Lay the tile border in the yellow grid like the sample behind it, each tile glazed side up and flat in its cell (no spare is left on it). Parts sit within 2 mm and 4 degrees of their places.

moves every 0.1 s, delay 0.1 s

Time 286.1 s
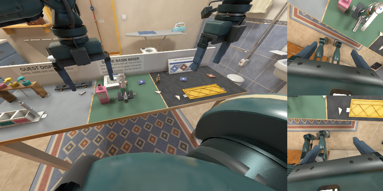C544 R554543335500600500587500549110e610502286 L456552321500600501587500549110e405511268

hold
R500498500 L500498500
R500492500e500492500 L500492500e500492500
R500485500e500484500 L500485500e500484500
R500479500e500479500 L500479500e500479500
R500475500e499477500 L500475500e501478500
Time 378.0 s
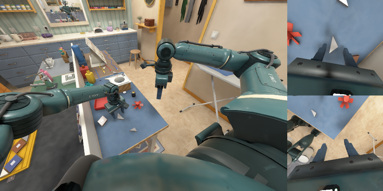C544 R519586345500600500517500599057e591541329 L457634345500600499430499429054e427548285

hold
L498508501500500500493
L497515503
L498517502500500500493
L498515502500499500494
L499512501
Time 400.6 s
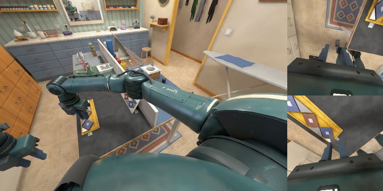C544 R419614327500600499599500487022e493555321 L395612277500600500587501549038e369538209

R499535500
R500527500
R500519499
R500510500
hold
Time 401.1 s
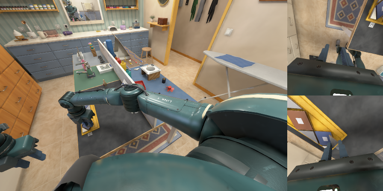C544 R418634327500600499599499487022e490564314 L395612276500600499587501549038e369538209

hold
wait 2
R502502498
R505504496
R505506496
R503506497500501500500
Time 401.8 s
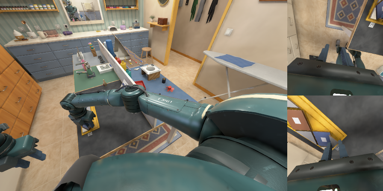C544 R419636326500600500599500487022e491565315 L395612276500600499587501549038e369538209

R501505498
R501504500
hold
hold
hold
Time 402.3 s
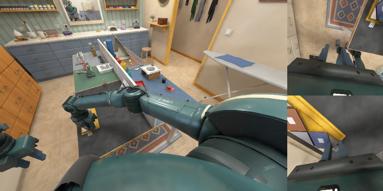C544 R420638325500600500599500486022e492566316 L395612276500600499587501549038e369538209

hold
R500500501
hold
R500500500500500500510
R500500500500500500507
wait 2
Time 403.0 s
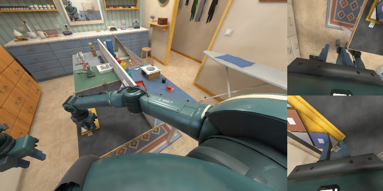C544 R420638326500600500599500486029e492566316 L395612276500600499587501549038e369538209

hold
hold
R500488500500495500500
R500476500500487500503
R500471500500475500500
R501472500500464500500e504481511
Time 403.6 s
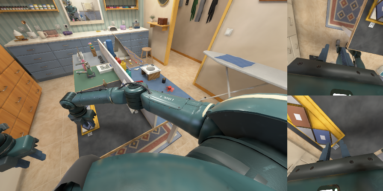C544 R420633326500600500600500496030e493564318 L395612276500600499587501549038e369538209

R502472500500459500500
R502471500500457499500
R504471499499457499500
R505471499499458499504 L500498500500500500503
R506472499500458500500 L500488501
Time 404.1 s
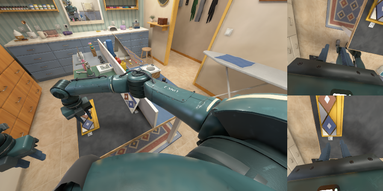C544 R421617325500600500575500566032e496555323 L395612276500600499587501549038e369538209

R507472498500457500505e507483509 L500475501500501500506
R509473498500457499500e507482508 L501464502
R511474498500457499500e511484509 L504458505500502500500
R513475498499457500500 L509458512e502483512
R515476497499458499503 L513463519500502500505e503480521
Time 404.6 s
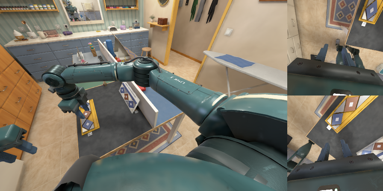C544 R427600324500600500494500600037e501546328 L397595278500600500588500547045e370534209

R518477497500458499500 L518477527500502500500
R520480496500457500500 L522491530499502500500
R522483496500457500500 L521498529499502500500
R524486495499458499503 L516500524
R526489494499458499500 L509500513501501500500
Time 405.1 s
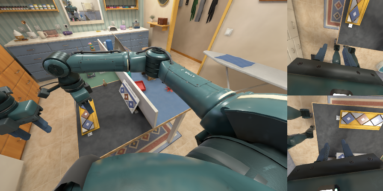C544 R438589322500600500423500564043e510541334 L407586293499600499590501544050e372526226

R527492494500457500500
R528495494500457500500e523496509
R528498494500457499504
R528499494500458499500 L500500500
R528500493499458500500
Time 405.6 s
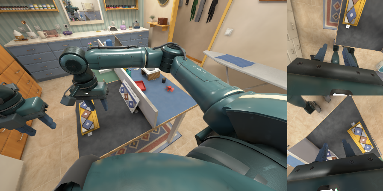C544 R453585319500600500401500487047e523539340 L408586295499600499590501544050e373526229

R529500493499457500500
R529500494500457499503
R528500494500458499500
R528500494499458500500e525501503
R528500494499459500500e525500502
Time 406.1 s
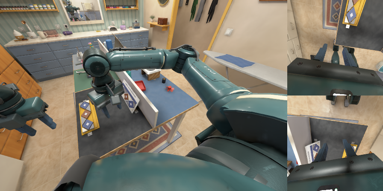C544 R469585315500600500442500419050e537541343 L408586295499600499590501544050e373526229

R526500494500461500500
R522500495500466499500
R517500497500473499503
R510500498500485500500
R503500499500495500500
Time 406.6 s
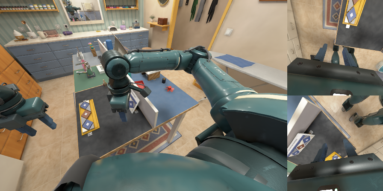C544 R481586313500600500500500400053e548542343 L408586295499600499590501544050e373526229

hold
hold
hold
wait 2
B500498500
B500496500
